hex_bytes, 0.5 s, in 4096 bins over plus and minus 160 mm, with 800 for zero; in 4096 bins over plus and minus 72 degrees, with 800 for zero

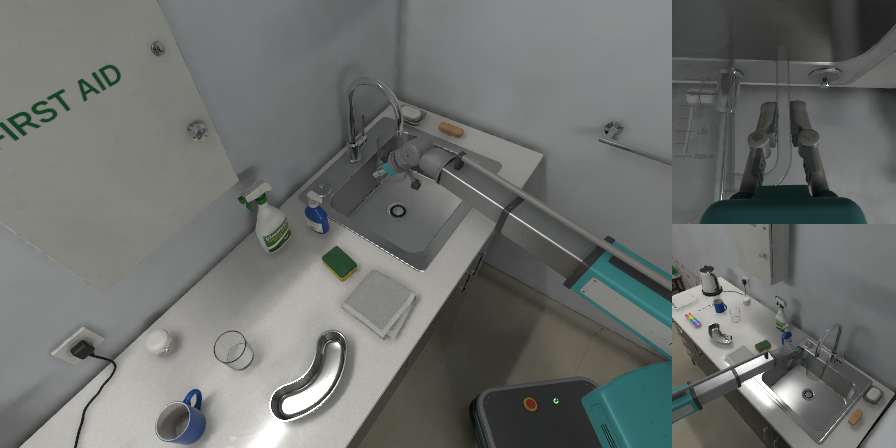R 54 838 813, -52 76 39, -55 4 -83, 9. Camera 1864, -8 80 59, 100 10 0

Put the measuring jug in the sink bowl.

9AC8229EB7FF806801FFF
